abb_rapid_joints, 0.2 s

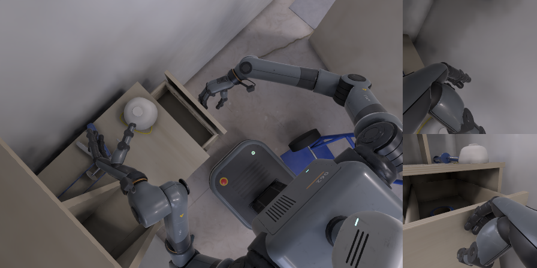R joints 16 38 -38 85 106 -47 -36, 468 -68 759, -33 60 -73, 72 66 21, 35, tips 17 20 124, 26 70 124, 6 73 125, -13 40 66. L joints 8 31 -6 141 12 -78 124, 562 219 1186, 72 -64 -26, -56 -76 33, 96, tips 17 13 122, 29 -106 123, 6 -107 125, -18 -107 121. Torso joints 702. Camera 373 90 1920, 4 -4 -100, -69 -72 1
T_ROB_R: MoveAbsJ [16.0,37.8,-38.0,84.7,105.8,-47.3,-36.0], vmax, fine, tool0;
T_ROB_R: g_MoveTo 34.9;
T_ROB_R: Set_thumb [16.9,20.2,123.6];
T_ROB_R: Set_index [25.6,69.9,124.1];
T_ROB_R: Set_middle [5.6,73.3,124.9];
T_ROB_R: Set_ring [-13.1,39.8,66.2];
T_ROB_L: MoveAbsJ [8.3,31.1,-6.0,141.0,11.7,-78.3,123.9], vmax, fine, tool0;
T_ROB_L: g_MoveTo 96.0;
T_ROB_L: Set_thumb [16.9,12.6,122.0];
T_ROB_L: Set_index [29.1,-106.0,123.5];
T_ROB_L: Set_middle [5.6,-106.9,124.6];
T_ROB_L: Set_ring [-18.0,-107.0,121.0];
Set_torso [702.4];

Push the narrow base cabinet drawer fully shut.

T_ROB_R: MoveAbsJ [18.2,34.1,-42.3,85.5,101.1,-42.5,-30.9], vmax, fine, tool0;
T_ROB_R: g_MoveTo 39.8;
T_ROB_R: Set_thumb [17.1,19.8,123.5];
T_ROB_R: Set_index [26.6,80.3,125.0];
T_ROB_R: Set_middle [5.6,73.6,124.8];
T_ROB_R: Set_ring [-13.3,40.6,65.5];
T_ROB_L: MoveAbsJ [8.2,31.1,-5.9,140.9,11.9,-78.1,123.8], vmax, fine, tool0;
